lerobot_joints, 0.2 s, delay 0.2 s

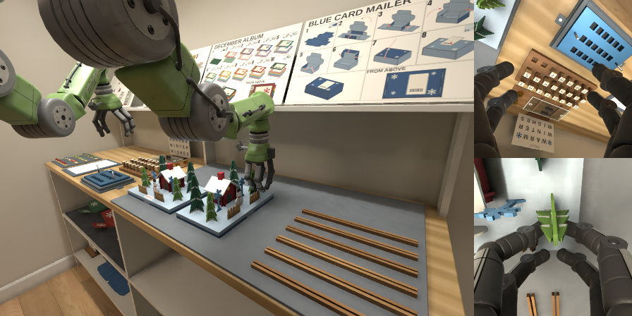R joints -12 31 4 59 143 113 156, 601 -79 60, 3 2 -100, 100 -1 3, 11, tips 18 -13 146, 18 14 147, -18 12 146, -18 -12 146. L joints 39 -10 53 86 70 -159 -28, 412 466 235, 16 13 -98, -53 85 2, 85, tips 18 50 147, 18 -51 146, -18 -51 146, -18 51 146. Torso joints 796. Base. Camera 36 -446 348, 75 61 -27, 62 -78 -5
{"right_j1.pos": -12.5, "right_j2.pos": 31.3, "right_j3.pos": 4.5, "right_j4.pos": 58.9, "right_j5.pos": 143.5, "right_j6.pos": 113.0, "right_j7.pos": 155.9, "right_grip.pos": 9, "right_thumb_x.pos": 18.4, "right_thumb_y.pos": -13.4, "right_thumb_z.pos": 146.4, "right_index_x.pos": 18.4, "right_index_y.pos": 14.1, "right_index_z.pos": 146.9, "right_middle_x.pos": -18.4, "right_middle_y.pos": 11.7, "right_middle_z.pos": 146.4, "right_ring_x.pos": -18.4, "right_ring_y.pos": -11.8, "right_ring_z.pos": 146.1, "left_j1.pos": 39.2, "left_j2.pos": -10.1, "left_j3.pos": 53.0, "left_j4.pos": 86.1, "left_j5.pos": 69.8, "left_j6.pos": -158.9, "left_j7.pos": -27.6, "left_grip.pos": 67, "left_thumb_x.pos": 18.2, "left_thumb_y.pos": 50.3, "left_thumb_z.pos": 146.8, "left_index_x.pos": 18.4, "left_index_y.pos": -50.8, "left_index_z.pos": 146.4, "left_middle_x.pos": -18.4, "left_middle_y.pos": -50.8, "left_middle_z.pos": 146.4, "left_ring_x.pos": -18.4, "left_ring_y.pos": 50.7, "left_ring_z.pos": 146.4, "t1.pos": 796.3, "forward.pos": 0.0, "left.pos": 0.0, "turn_left.pos": 0.0}

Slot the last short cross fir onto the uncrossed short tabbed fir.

{"right_j1.pos": -12.5, "right_j2.pos": 30.4, "right_j3.pos": 6.4, "right_j4.pos": 60.7, "right_j5.pos": 141.3, "right_j6.pos": 117.1, "right_j7.pos": 153.8, "right_grip.pos": 11, "right_thumb_x.pos": 18.4, "right_thumb_y.pos": -14.8, "right_thumb_z.pos": 146.7, "right_index_x.pos": 18.4, "right_index_y.pos": 15.2, "right_index_z.pos": 147.0, "right_middle_x.pos": -18.4, "right_middle_y.pos": 14.0, "right_middle_z.pos": 146.4, "right_ring_x.pos": -18.4, "right_ring_y.pos": -13.9, "right_ring_z.pos": 146.4, "left_j1.pos": 39.2, "left_j2.pos": -10.1, "left_j3.pos": 53.0, "left_j4.pos": 86.1, "left_j5.pos": 69.8, "left_j6.pos": -158.9, "left_j7.pos": -27.7, "left_grip.pos": 67, "left_thumb_x.pos": 18.0, "left_thumb_y.pos": 49.5, "left_thumb_z.pos": 146.5, "left_index_x.pos": 18.4, "left_index_y.pos": -50.7, "left_index_z.pos": 146.1, "left_middle_x.pos": -18.4, "left_middle_y.pos": -50.7, "left_middle_z.pos": 146.1, "left_ring_x.pos": -18.4, "left_ring_y.pos": 50.7, "left_ring_z.pos": 146.1, "t1.pos": 796.3, "forward.pos": 0.0, "left.pos": 0.0, "turn_left.pos": 0.0}
